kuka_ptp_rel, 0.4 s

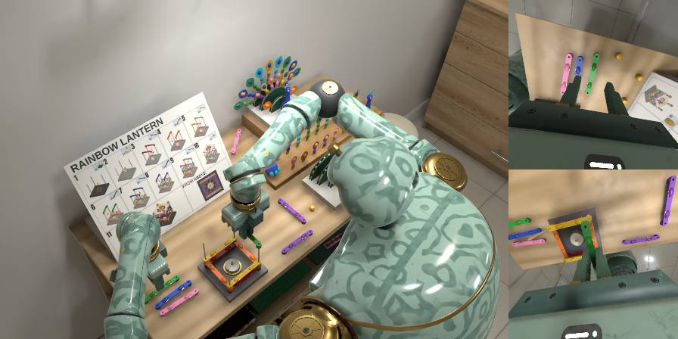R joints 116 7 -97 102 -109 98 -108, 420 41 140, 0 1 -100, -15 -99 -1, 11. L joints 90 49 -78 100 120 -115 -11, 535 257 76, 0 0 -100, 99 -16 0, 44. Torso joints 220. Base. Camera -29 555 1166, 42 -50 -76, -77 -64 0

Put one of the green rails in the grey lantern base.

R: PTP_REL {A1 -4.96, A2 -0.51, A3 -3.28, A4 0.08, A5 -3.99, A6 -3.87, A7 2.57}
R: GRIP(0.0)
L: PTP_REL {A1 -6.81, A2 -0.68, A3 0.53, A4 -1.39, A5 -8.40, A6 6.15, A7 -4.11}
L: GRIP(18.9)
